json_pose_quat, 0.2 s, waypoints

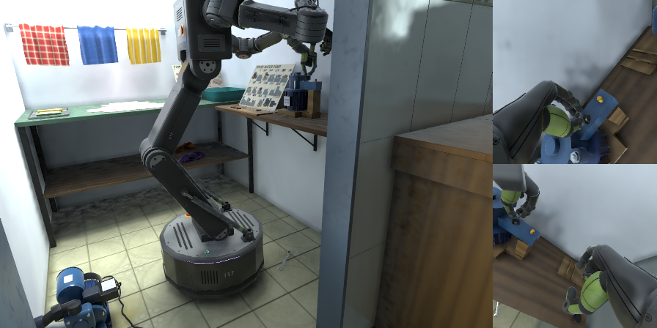R 474 -185 1049, 0 0 -100, 99 13 0, 23, tips 17 21 106, 17 73 107, 6 44 74, -10 40 66, -21 39 60. L 557 26 982, 0 1 -100, -98 19 0, 8, tips 15 -34 125, 23 -58 125, 7 -56 126, -10 -41 62, -22 -40 56. Base. Camera -316 -1296 1027, 35 88 -32, 93 -38 -3
{"right": {"position": [0.474, -0.185, 1.049], "rotation": [0.000, -0.658, -0.753, 0.001], "gripper": 0.023, "thumb": [0.017, 0.021, 0.106], "index": [0.017, 0.073, 0.107], "middle": [0.006, 0.044, 0.074], "ring": [-0.010, 0.040, 0.066], "little": [-0.021, 0.039, 0.060]}, "left": {"position": [0.557, 0.026, 0.982], "rotation": [0.002, -0.637, 0.771, 0.002], "gripper": 0.008, "thumb": [0.015, -0.034, 0.125], "index": [0.023, -0.058, 0.125], "middle": [0.007, -0.056, 0.126], "ring": [-0.010, -0.041, 0.062], "little": [-0.022, -0.040, 0.056]}, "base": [0.000, 0.000, 0.000]}

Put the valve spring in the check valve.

{"right": {"gripper": 0.024, "thumb": [0.017, 0.020, 0.106], "index": [0.017, 0.074, 0.108]}, "left": {"position": [0.556, 0.026, 0.969], "gripper": 0.000, "thumb": [0.015, -0.037, 0.124], "index": [0.023, -0.056, 0.125], "middle": [0.007, -0.055, 0.125], "ring": [-0.010, -0.041, 0.061], "little": [-0.021, -0.040, 0.056]}}
